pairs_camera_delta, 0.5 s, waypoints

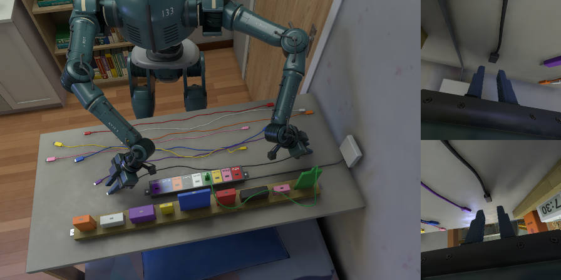R -340 161 1094, -63 63 46, 42 77 -49, 23. L 356 29 1178, 69 24 69, -23 -82 52, 23. Base. Camera 1052, 0 -53 -85

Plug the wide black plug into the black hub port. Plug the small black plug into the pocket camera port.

R: position x=+0 y=+13 z=+21 rotation rx=-1.8 ry=-2.8 rz=+1.9 | L: position x=+1 y=+14 z=+22 rotation rx=+0.0 ry=+0.3 rz=+0.4 | base forward=+0 left=+0 turn_left=+0.0
